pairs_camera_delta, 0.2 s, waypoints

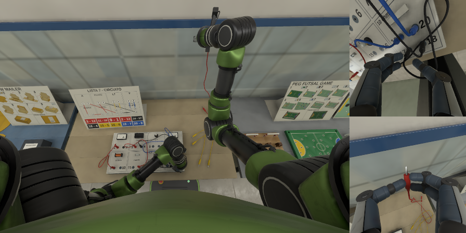R 150 -323 574, 25 -40 88, 97 15 -20, 6, tips 0 -12 129, 12 11 131, -12 11 131. L -18 287 776, -31 49 81, 79 61 -7, 21, tips 0 18 146, 12 -18 147, -12 -21 147. Base. Head 0 62. Camera 904, 0 -47 -88

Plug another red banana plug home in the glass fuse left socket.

R: position x=-54 y=+3 z=+37 rotation rx=-9.6 ry=-3.8 rz=+1.4 grip=-6 thumb thumb_x=+0 thumb_y=+5 thumb_z=-3 index index_x=+0 index_y=-5 index_z=-2 middle middle_x=+0 middle_y=-6 middle_z=-3 | L: position x=-2 y=-20 z=-29 rotation rx=+0.4 ry=+0.7 rz=+0.2 grip=+1 thumb thumb_x=+0 thumb_y=+2 thumb_z=+0 index index_x=+0 index_y=-2 index_z=+0 middle middle_x=+0 middle_y=+1 middle_z=+0 | base forward=+0 left=+0 turn_left=+0.0
